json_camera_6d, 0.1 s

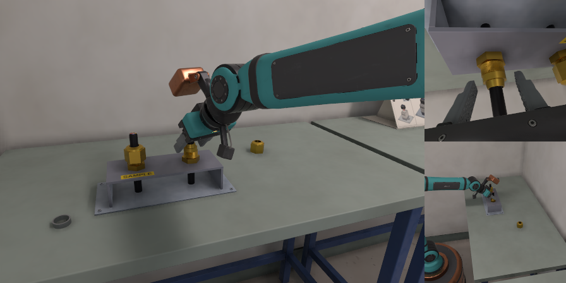R -52 6 669, -44 45 77, -79 21 -58, 57. Camera 350, 1 -94 -35
{"arm": {"position": [-0.052, 0.006, 0.669], "rotation": [0.421, 0.867, -0.266, -0.791, 0.208, -0.575], "gripper": 0.057}}

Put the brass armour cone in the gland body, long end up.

{"arm": {"position": [-0.052, 0.005, 0.669], "rotation": [0.421, 0.867, -0.265, -0.791, 0.208, -0.575], "gripper": 0.062}}
